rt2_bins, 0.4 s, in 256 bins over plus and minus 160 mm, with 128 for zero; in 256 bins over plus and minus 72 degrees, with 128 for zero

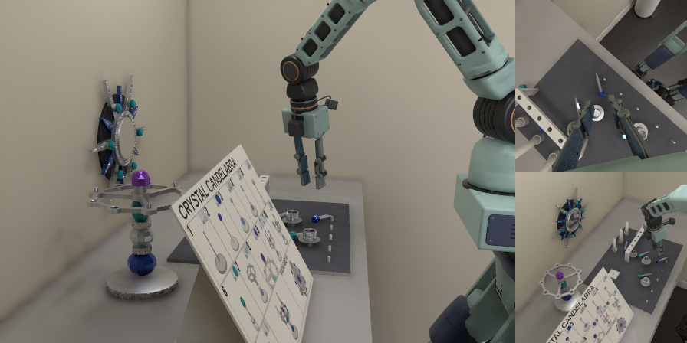R 420 -194 929, -13 -22 -97, -85 53 -1, 34. Base. Camera 338 1184 1268, 15 -96 -23, -99 -16 2

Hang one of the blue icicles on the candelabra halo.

0 129 128 104 128 128 128 193 128 128 128
